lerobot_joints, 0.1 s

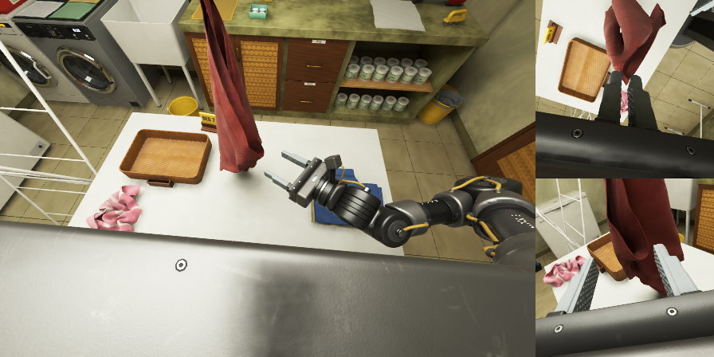R joints 50 36 -109 141 43 -38 -154, 384 3 389, 55 82 -16, 83 -56 -1, 62. L joints 152 3 -136 81 -66 67 -105, 510 141 702, 0 0 -100, -98 -18 0, 9. Torso joints 939. Base. Head 5 62. Camera 115 5 816, 47 4 -88, 9 -100 0
{"right_j1.pos": 50.3, "right_j2.pos": 36.2, "right_j3.pos": -109.3, "right_j4.pos": 141.1, "right_j5.pos": 42.9, "right_j6.pos": -37.9, "right_j7.pos": -154.0, "right_grip.pos": 57, "left_j1.pos": 152.3, "left_j2.pos": 3.4, "left_j3.pos": -136.4, "left_j4.pos": 81.1, "left_j5.pos": -66.3, "left_j6.pos": 67.0, "left_j7.pos": -104.7, "left_grip.pos": 8, "t1.pos": 939.1, "forward.pos": 0.0, "left.pos": 0.0, "turn_left.pos": 0.0, "pan.pos": 4.9, "tilt.pos": 62.1}

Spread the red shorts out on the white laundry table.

{"right_j1.pos": 40.9, "right_j2.pos": 29.8, "right_j3.pos": -104.8, "right_j4.pos": 140.9, "right_j5.pos": 50.6, "right_j6.pos": -42.5, "right_j7.pos": -167.9, "right_grip.pos": 57, "left_j1.pos": 152.4, "left_j2.pos": 3.3, "left_j3.pos": -136.4, "left_j4.pos": 81.1, "left_j5.pos": -66.3, "left_j6.pos": 67.1, "left_j7.pos": -104.7, "left_grip.pos": 5, "t1.pos": 939.6, "forward.pos": 0.1, "left.pos": 0.0, "turn_left.pos": 0.0, "pan.pos": 4.8, "tilt.pos": 62.0}
